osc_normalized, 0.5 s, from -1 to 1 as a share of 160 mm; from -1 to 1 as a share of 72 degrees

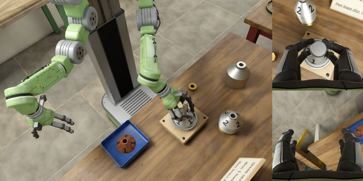R 299 -556 158, 0 0 -100, 59 81 0, 126, tips 18 -74 147, 18 74 147, -18 74 147, -18 -74 147. L 618 -91 93, 59 25 -77, 39 -92 0, 19, tips 19 19 145, 18 -17 145, -18 -22 146, -18 21 146. Base. Camera 889 -471 943, -50 29 -81, 66 74 -14

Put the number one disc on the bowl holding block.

[0.000, 0.000, 0.000, 0.000, 0.000, 0.000, -1.00, 0.000, 0.000, 0.000, 0.000, 0.000, 0.000, 0.000, 0.000, 0.000, 0.000, 0.000, 0.000, 0.001, -0.002, 0.024, 0.000, 0.000, 0.000, 0.23, 0.000, 0.098, 0.014, 0.000, -0.106, 0.013, 0.000, -0.106, 0.015, 0.000, 0.109, 0.015, 0.000, 0.000, 0.000]
